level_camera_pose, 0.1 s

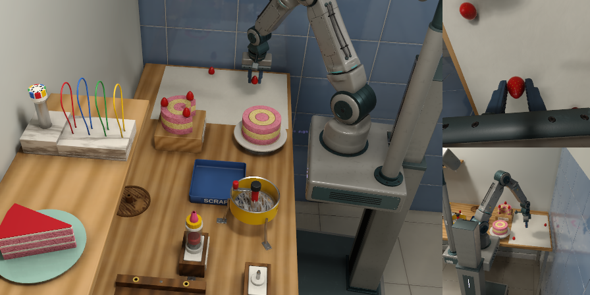R 169 1138 1703, 1 99 15, -100 0 6, 28. Base. Camera 2095, 2 66 75, 100 -3 0
R542784676501599515400500506028 B500500500

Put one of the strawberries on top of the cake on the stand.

R541780661501599515400500505027
